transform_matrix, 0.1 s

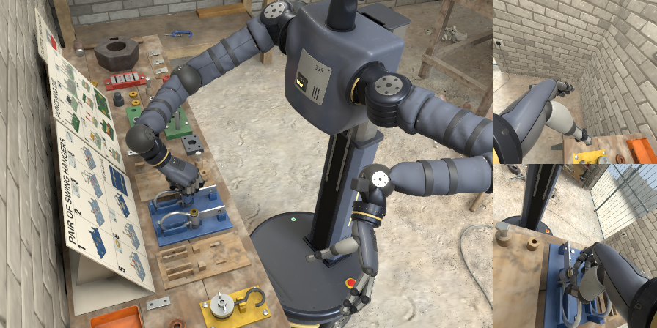R 500 -34 60, 0 -1 -100, -78 63 -1, 6, tips 17 31 107, 18 60 109, 6 44 74, -10 40 66, -22 39 59. L 448 483 247, 78 -13 -61, -4 -99 15, 96, tips 15 12 123, 21 -106 124, 4 -106 125, -13 -107 122, -28 -104 102. Base. Camera 864 797 1025, -41 -60 -69, -84 54 3
right matrix: -0.626 -0.780 0.003 0.500 -0.780 0.626 -0.007 -0.034 0.004 -0.007 -1.000 0.060; gripper: 0.006; thumb: 0.017 0.031 0.107; index: 0.018 0.060 0.109; middle: 0.006 0.044 0.074; ring: -0.010 0.040 0.066; little: -0.022 0.039 0.059
left matrix: 0.620 -0.044 0.784 0.448 0.094 -0.987 -0.130 0.483 0.779 0.155 -0.608 0.247; gripper: 0.096; thumb: 0.015 0.012 0.123; index: 0.021 -0.106 0.124; middle: 0.004 -0.106 0.125; ring: -0.013 -0.107 0.122; little: -0.028 -0.104 0.102
base: 0.000 0.000 0.000

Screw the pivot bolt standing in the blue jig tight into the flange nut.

right matrix: -0.791 -0.611 0.000 0.500 -0.611 0.791 -0.008 -0.035 0.005 -0.006 -1.000 0.059; gripper: 0.000; thumb: 0.019 0.041 0.102; index: 0.020 0.050 0.102; middle: 0.006 0.044 0.071; ring: -0.010 0.040 0.063; little: -0.021 0.039 0.057
left matrix: 0.620 -0.044 0.784 0.448 0.094 -0.987 -0.130 0.483 0.779 0.154 -0.608 0.247
